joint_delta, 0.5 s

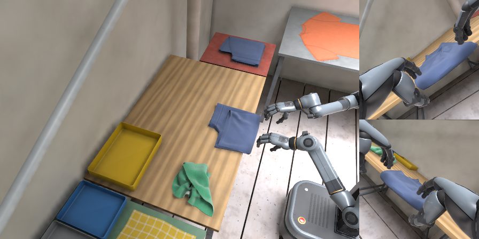R joints 1 36 -37 127 -2 -47 41, 518 -78 59, 37 23 -90, 85 30 43, 60, tips 17 8 123, 27 85 125, 6 85 124, -16 85 121. L joints 0 30 -41 125 -26 -64 57, 514 110 57, 42 -1 -91, -91 0 -42, 60, tips 16 -8 124, 27 -85 125, 6 -85 125, -16 -85 121. Torso joints 609. Base. Camera 579 1070 1234, 26 -60 -75, -92 -40 0

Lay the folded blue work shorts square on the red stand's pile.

R404383554381337757518500t500500500i500500500r500500500 L448468510370231696693499t500499500i500500500m500500500r500500500 B500500500
